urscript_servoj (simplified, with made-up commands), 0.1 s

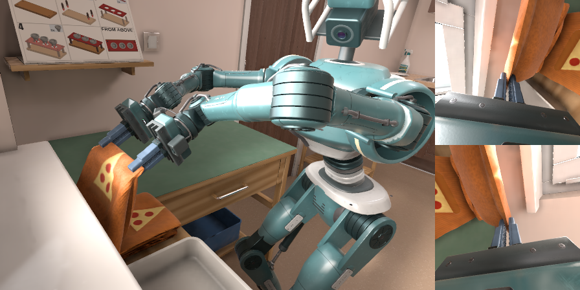R joints 86 30 -88 92 40 -46 -34, 648 -32 221, 78 37 -50, 45 22 87, 7. L joints 106 17 -112 101 44 -93 24, 580 107 223, 78 39 -49, -44 -21 -87, 7. Torso joints 353. Base. Camera 582 659 516, -28 -88 -39, -96 28 7
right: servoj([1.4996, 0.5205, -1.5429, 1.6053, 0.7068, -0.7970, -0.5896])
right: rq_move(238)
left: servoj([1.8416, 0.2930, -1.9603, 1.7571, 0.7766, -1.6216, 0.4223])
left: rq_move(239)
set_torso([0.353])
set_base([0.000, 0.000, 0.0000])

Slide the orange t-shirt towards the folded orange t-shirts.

right: servoj([1.4986, 0.5615, -1.5361, 1.6747, 0.6917, -0.8218, -0.5701])
right: rq_move(245)
left: servoj([1.8455, 0.2793, -1.9461, 1.7891, 0.7893, -1.6664, 0.4455])
left: rq_move(242)
set_base([0.000, 0.000, 0.0004])
